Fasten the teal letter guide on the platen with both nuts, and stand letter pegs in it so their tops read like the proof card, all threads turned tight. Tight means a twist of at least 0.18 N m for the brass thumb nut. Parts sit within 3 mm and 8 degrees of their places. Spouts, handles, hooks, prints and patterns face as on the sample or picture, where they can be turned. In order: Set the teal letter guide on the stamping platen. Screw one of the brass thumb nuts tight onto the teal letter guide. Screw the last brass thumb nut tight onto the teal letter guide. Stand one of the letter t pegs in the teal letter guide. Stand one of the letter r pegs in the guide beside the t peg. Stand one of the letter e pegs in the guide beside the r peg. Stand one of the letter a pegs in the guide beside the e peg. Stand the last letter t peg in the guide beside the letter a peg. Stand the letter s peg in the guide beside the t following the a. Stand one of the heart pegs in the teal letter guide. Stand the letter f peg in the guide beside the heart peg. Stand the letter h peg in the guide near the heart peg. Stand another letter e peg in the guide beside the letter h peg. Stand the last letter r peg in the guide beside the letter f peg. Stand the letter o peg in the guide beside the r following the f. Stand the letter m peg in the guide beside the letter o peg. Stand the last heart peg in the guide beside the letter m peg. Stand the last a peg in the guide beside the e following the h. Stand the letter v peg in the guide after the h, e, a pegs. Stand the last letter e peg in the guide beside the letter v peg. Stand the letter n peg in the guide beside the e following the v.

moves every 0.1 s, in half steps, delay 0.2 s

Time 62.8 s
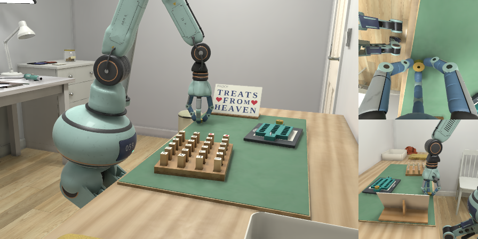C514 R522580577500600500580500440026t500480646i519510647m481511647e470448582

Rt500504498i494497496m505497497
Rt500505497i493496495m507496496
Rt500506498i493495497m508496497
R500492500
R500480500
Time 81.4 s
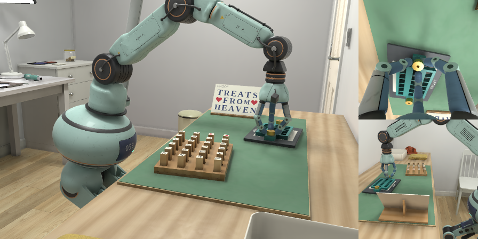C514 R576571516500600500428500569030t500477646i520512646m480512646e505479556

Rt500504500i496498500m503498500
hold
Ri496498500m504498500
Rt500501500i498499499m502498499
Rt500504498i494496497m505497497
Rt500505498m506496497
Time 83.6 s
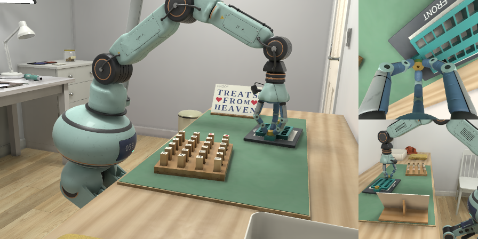C514 R576572516500600499599500490020t500482646i516509646m484510646e505479556

R500500500502618500500
R500500500500618500500
R498500500500618500500
R498500500500616498500
R500500500500616498500
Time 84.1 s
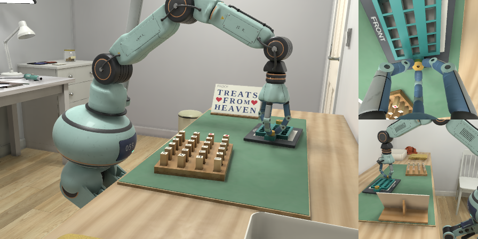C514 R576572516500600500534500406020t500482646i516509646m485510646e505480556

R500500502502616500500
R500500500502618500500i489496495m507493496
R500500500500618498500
R500500500500618498500
R500500500500616500500
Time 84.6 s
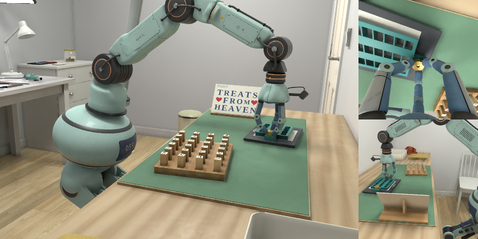C514 R576572516500600500431500428020t500481646i516509646m485509646e505480556

R500500500500602500500
R500500502500580500500
R500500500500552500500
R500500500500522500500
Ri491494496m509495496
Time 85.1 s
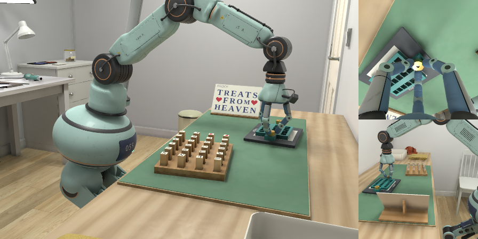C514 R576572516500600500402500518020t500481646i515509646m484509646e505479556

Rt500505498i494496497m505497497
hold
R500500500500498500500t500503499i496498499m503498499
R500500500500490500500t500501500i499500500m501499500
R500500500500468500500t500498500i501501500m499501500
R500500500500428500500t500497500i503501500m498501500
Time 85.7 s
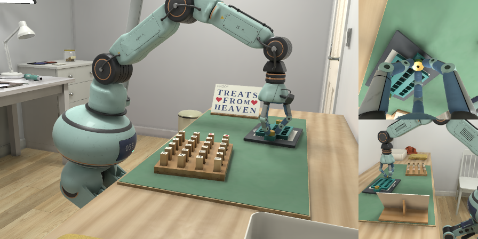C514 R576572516500600500403500526021t500481646i516510646m483509646e505479556

R500502500500396500500
R500500500500386500500m499501500
R500500500498384502500i502501500m499501500
R500500500498382502500t500499500m499501500
R500500502500382500500m499501500
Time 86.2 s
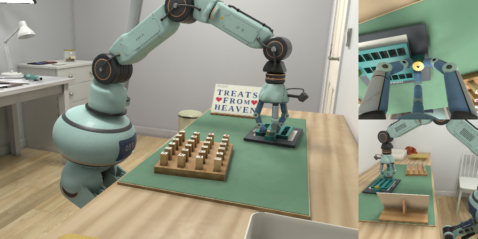C514 R576572516500600500415500447027t500478646i518511647m481510646e505479556

R500500500500382500500
R500500500500382500500
R500500500500382502500
R500500500498382502500
R500500500500384500500
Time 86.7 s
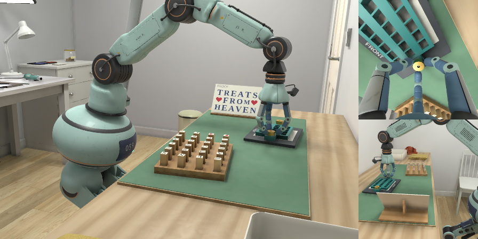C514 R576572516500600500511500401029t500477646i520512647m480511646e505479556

R500500500500382500500
R500500498500382500500
R500500500498384502500
R500500500498384502500
R500500502500382500500
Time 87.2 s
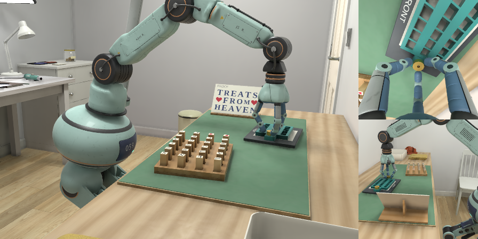C514 R576572516500600500594500466029t500477646i520512647m480511646e505479556

R500500500500384500500
R500500500498382500500
R500500500498382502500
R500500500500382502500
R500500500500382500500
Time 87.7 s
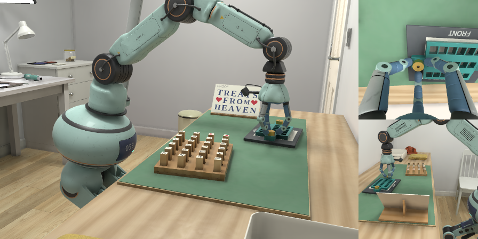C514 R576572516500600500572500569029t500477646i520512647m480511646e505479556

R500500500498384500500
R500500500498384500500
R500500500500386502500
R500500500500394502500
R500500500500412500500
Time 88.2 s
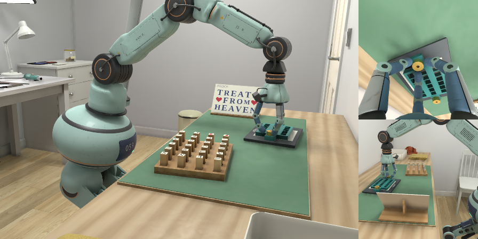C514 R576572516500600500470500595029t500477646i520512647m480511646e505479556

R500500500500454500500
R500500500500488500500
hold
hold
Rt500504500i496497500m504498500
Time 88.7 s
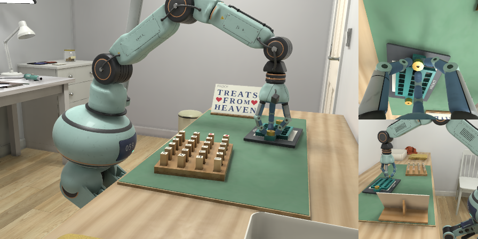C514 R576572516500600500427499568029t500477646i520512647m480511646e505480556

hold
Rt500504500
Rt500502499i496498498m503498499
Rt500505497i493496496m507496496
Rt500508496i490494494m510494495
R500500500500506500500m509495495
R500498500500526500500
R500498500500554500500i491495496
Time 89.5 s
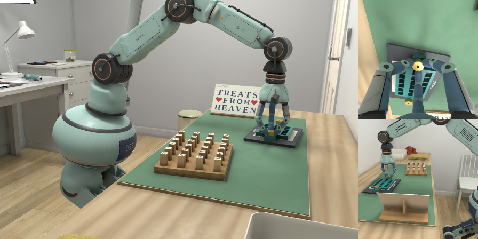C514 R576572516500600500427499568021t500481646i516509646m484509646e505480556

R500498500500584498500m508495496
R500500500500606498500
R500500500500616500500
R500498500500618500500
R500498500502618500500
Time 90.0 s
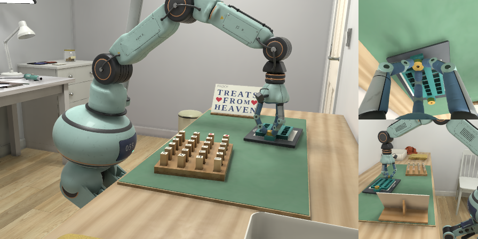C514 R576572516500600500469500595020t500481646i516509646m485509645e505479556

R500500500502616500500
R498500500500618500500
R498500500500618498500
R498500500502616498500
R500498500502618500500m508493496
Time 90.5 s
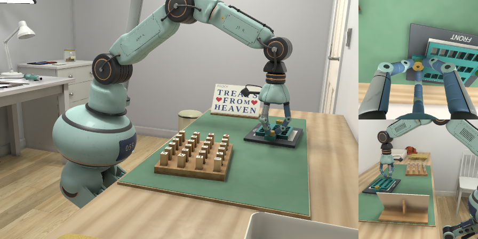C514 R576572516500600500579500561020t500481646i516509646m485510646e505480556

R500500500502618500500
R498500500500618500500
R498500500500618500500
R500500500500616498500
R500500500502618498500
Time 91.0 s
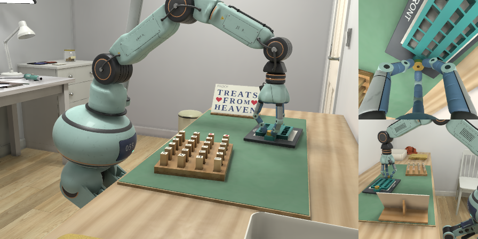C514 R576572516500600500590500456020t500482645i516509646m484509646e505480556

R500500500502616498500
R500500500500616500500
R500500502500616500500
R500500502502616498500
R500500500502618498500
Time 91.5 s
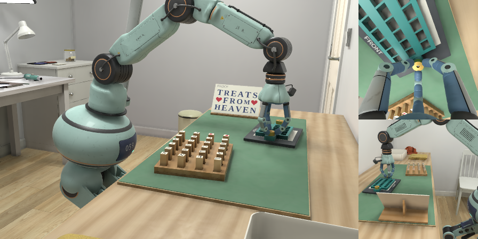C514 R576572516500600500500500400020t500481646i516509646m484509646e505480556

R500500500500618500500
R500500500500618500500
R500500500500616500500
R500500500500610500500
R500500500500590498500
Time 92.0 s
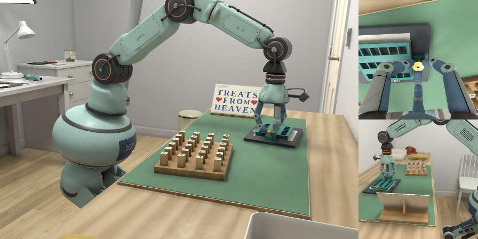C514 R576572516500600500410500456020t500481645i516509646m484509646e505480556

R500500500500566498500
R500500500500534500500
hold
hold
R500500500500492500500t500504498i493497497m505495497
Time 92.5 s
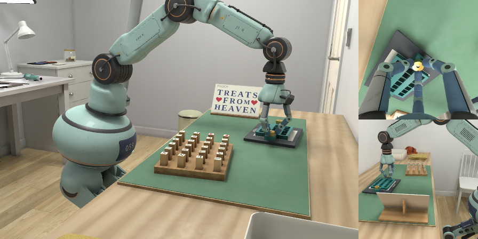C514 R576572516500600500404500527020t500481646i516509646m484509646e505480556

R500500500500478500500t500501499i498499499m502499499
R500500500500440500500t500499500i501500500m499501500
R500500500500402500500t500498500i503501500m498502500
R500500500500386500500t500498500
R500500500500384502500
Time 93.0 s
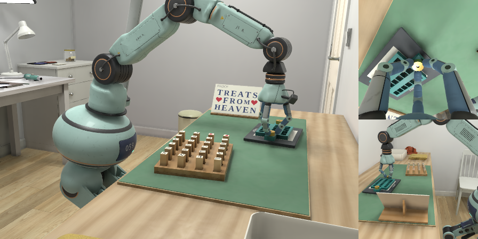C514 R576572516500600500400500505022t500480646i516510646m483509646e505480556

R500500500498382502500i502501500
R500500500498382500500m499501500
R500500500500384500500t500499501
R500500500500382500500m498501501
R500500500500384502500t500499501
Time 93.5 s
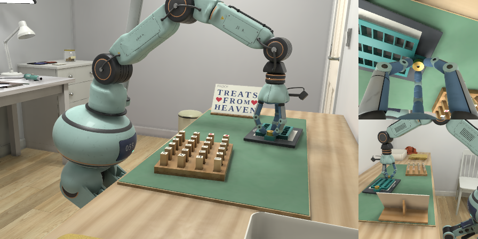C514 R576572516500600500450500413027t500478646i519511646m481510646e505479556

R500498500500384502500
R500500500500382500500i501500500
R500500500500382500500
R500500500498382500500
R500500500498384500500
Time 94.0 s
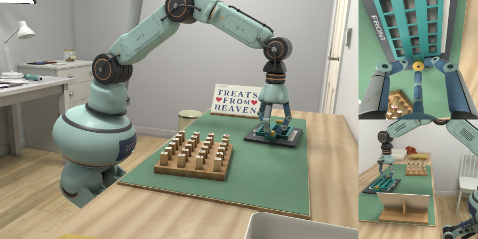C514 R576572516500600500556500417030t500477647i520511646m480511647e505480556

R500500500500384502500
R500500500500384502500
R500500500498384500500
R500500500498382500500
R500500500500384502500
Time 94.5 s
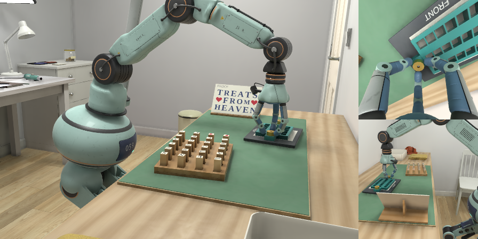C514 R576572516500600500599500514030t500477647i521511646m480511647e505480556

R500500500500384502500
R500500500498382500500
R500500500498382500500
R500500502500382500500
R500500500500384500500
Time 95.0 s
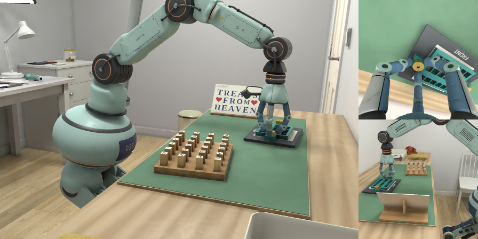C514 R576572516500600500531500595030t500477647i521511646m480511647e505480556

R500500500498392500500
R500500500498404500500
R500500500500442502500
R500500500500480500500
hold
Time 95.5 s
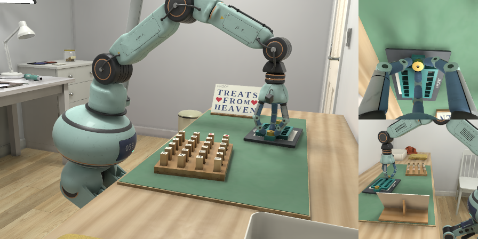C514 R576572516500600500433500575030t500477647i521511646m480511647e505479556

R500500500500500500500
hold
hold
Rt500505500i496498500m505498500
hold
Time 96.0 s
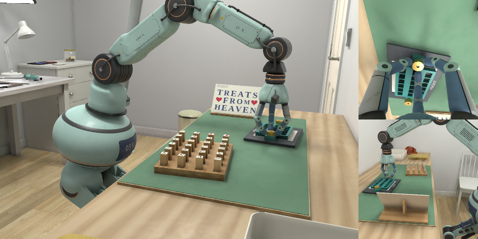C514 R576572516500600500427500568030t500477647i521511646m480511647e505480556

Rt500506500m505498500
Rt500501500i496498501m504498500
Rt500504498i497498499m504497498
Rt500508496i491495496m510494495
Rt500513494i486493492m515491491
Rt500509496i490495495m510494494
R500500500500504500500
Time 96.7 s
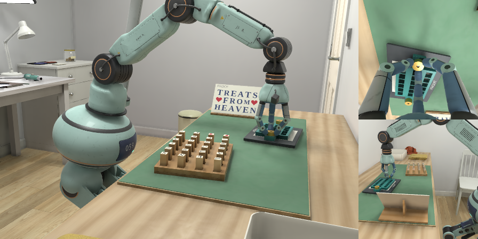C514 R576572516500600500427500568021t500481647i517509647m484509647e505480556

R500498500500522500500i491495495
R500498500500546500500m510493495
R500500500500574500500
R500500500500596500500
R500498500500606498500t500509496i490495495
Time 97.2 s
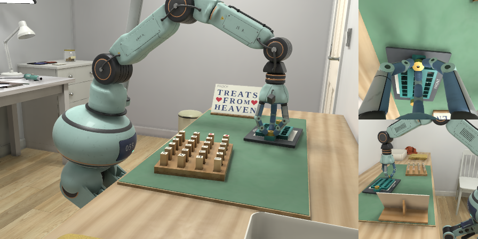C514 R576572516500600500440500580020t500481647i516509646m484509646e505480556

R500500500502608498500t500510495i489494494m512492493
R500500500502608500500t500512495i487493493m513491493
R500498500502606500500m514490492
R500498500500608500500
R498500500500608500500
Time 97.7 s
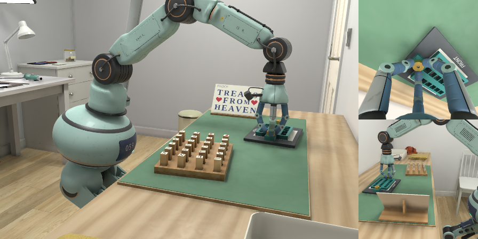C514 R576572516500600500532500595020t500482646i516509646m484509646e505480556

R500500500500608498500
R500498500502606498500
R500498500502606500500
R500500500500608500500
R500500500500608498500
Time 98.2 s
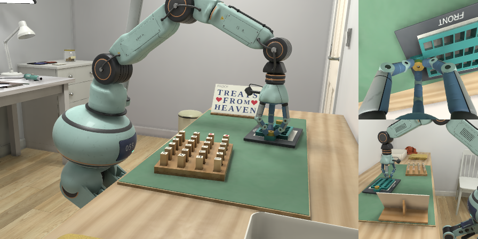C514 R576572516500600500598500522020t500482646i516509646m484509646e505480556

R500500500502608498500
R500500500502608500500t500508496i490496495m509492495
R500500500500608500500m508491495
R500500500500608498500
R500500500500604498500i488499495m507489495
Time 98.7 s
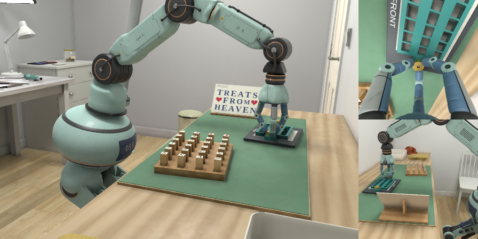C514 R576572516500600500570500429020t500482647i517508646m486511646e505480556

R500498500500586500500
R500498500500562500500t500509496i485501494m507488494
R500500500500534500500t500510496i484500494m509486494
Rt500512495i483500493m510483492
Ri483501494
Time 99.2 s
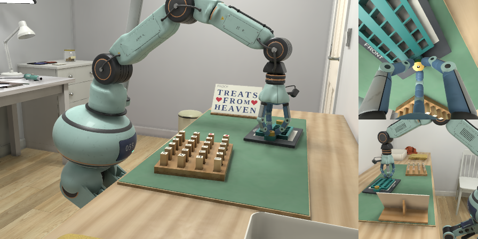C514 R576572516500600500493500400020t500482646i517505645m486512646e505480556

Ri483502494m509482492
Rt500509496i490498496m510490494
Rt500503499i496501499m503495499
Rt500499500i501501500m499500500
Rt500497500i502502500m497501500
Rt500495500i504503500m495502500
hold
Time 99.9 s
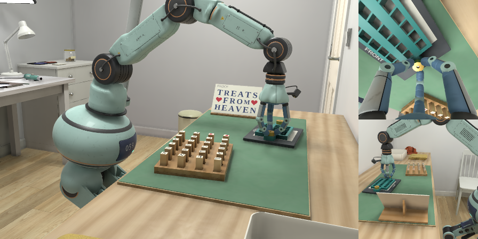C514 R576572516500600500489500401021t500481647i518505645m486514647e505480556

Rt500497500i502502500m496501500
Rt500498500i501503501m497499500
Ri500504501m498498500
R500498500m498498500
R500496500i501503501
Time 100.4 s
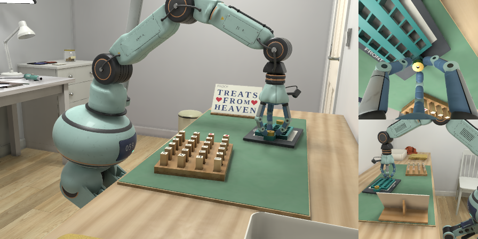C514 R576572516500600500488500401031t500476647i521508646m481515647e505480556

Rm499499500
hold
hold
hold
R498500502500496500500
R498500502500478500500
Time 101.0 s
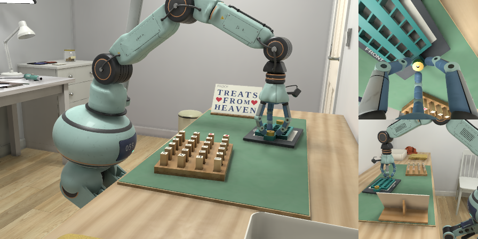C514 R576572516500600500488500401033t500475647i522512647m479513647e505480556

R500500500500456500500
R500500500500430500500
R500500500500408500500
R500500500500400500500
R500500500500398500500
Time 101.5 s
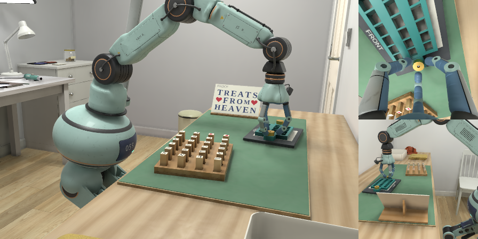C514 R576572516500600500530500405033t500475647i522512647m479513647e505479556

R500500500500398500500
R500500500498398502500
R500500500498398502500
R500500500500402500500
R500502500500420500500
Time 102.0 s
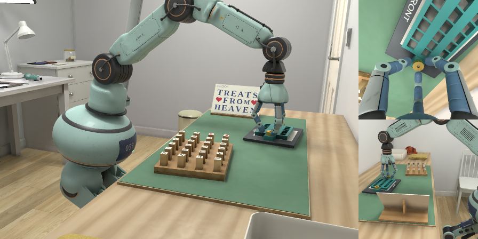C514 R575572516500600500592500462033t500475647i522512647m479513647e505479556

R500500500500442500500
R500500500500468500500
hold
hold
Rt500505500i495497500m504497500
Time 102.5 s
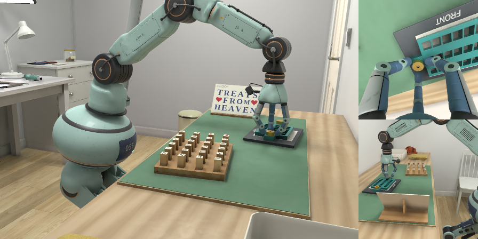C514 R576572516500600500597500526033t500475647i522512647m479513647e505479556

hold
Rt500505500i495497500m504497500
Rt500505500i495497500m505497500
Rt500502499i496498498m503498498
Rt500507497i490495495m509495495
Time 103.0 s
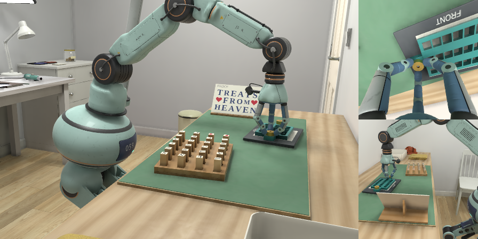C514 R575572516500600500597500526024t500480647i517510647m482510647e505479556

Rt500511494i485492491m515492491
Rt500513494i484491491m516491491
R500500500500506500500
R500498500500538500500m515491492
R500498500500574500500
R500500500500588500500
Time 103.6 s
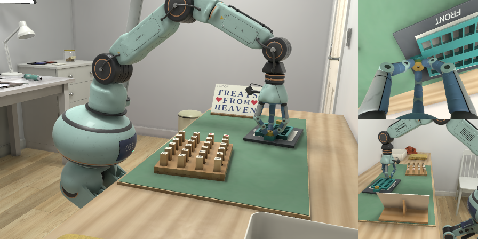C514 R575572516500600500598500520019t500482646i516508646m484510646e505479556

R500500502500592500500i482496492m511487493
R500500500500592500500t500510496i483500493m508484494
R500500500502586498500t500511494i480503492m508481492
R500500498500554498500t500511495i481504493m508480492
Ri483505494m507479492
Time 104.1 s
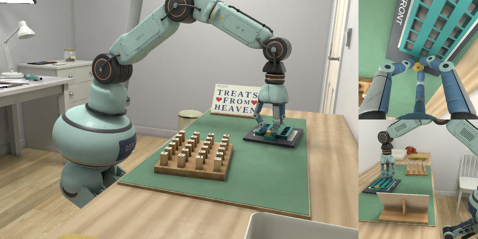C514 R576572516500600500585500448019t500483646i517502645m488515645e505479556

Rt500510495i486506496m505480493
R496510500502500502500t500505498i490496495m510491494
Rt500506497i489495494
Rm512491493
hold
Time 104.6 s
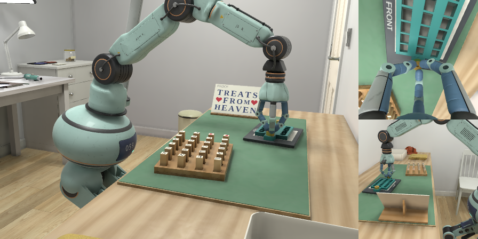C514 R576571516501600500571499429012t500487644i512505644m487510645e505479556

Rt500502499i493498497m507493496
Rt500494501i503503500m498498500
Rt500489503i509507503m492502502
Rt500487503i510508503m490503502
Rt500486504i510507503m489503503
Rt500494502i504503501m493502502
Rt500499500m498501500
Rt500502500m501500500
